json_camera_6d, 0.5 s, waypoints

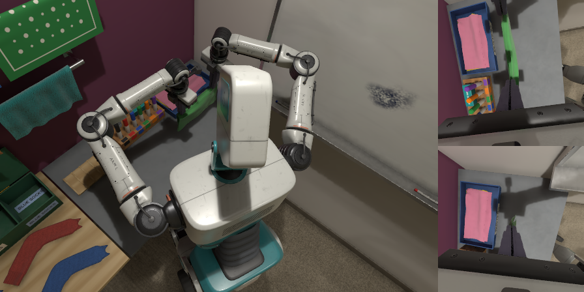R -26 -265 1204, -14 42 90, 76 63 -18, 2. L -151 -143 1115, -7 36 93, 77 61 -18, 2. Base. Camera 1799, 8 -53 -85
{"right": {"position": [-0.026, -0.265, 1.204], "rotation": [0.636, -0.656, 0.407, 0.759, 0.626, -0.178], "gripper": 0.002}, "left": {"position": [-0.151, -0.143, 1.115], "rotation": [0.633, -0.703, 0.323, 0.770, 0.612, -0.178], "gripper": 0.002}, "base": [0.000, 0.000, 0.000]}

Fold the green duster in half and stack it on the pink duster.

{"right": {"position": [0.000, -0.321, 1.244], "rotation": [0.629, -0.663, 0.405, 0.762, 0.629, -0.154], "gripper": 0.000}, "left": {"position": [-0.125, -0.196, 1.158], "rotation": [0.623, -0.719, 0.309, 0.778, 0.610, -0.148], "gripper": 0.001}, "base": [0.000, 0.000, 0.000]}
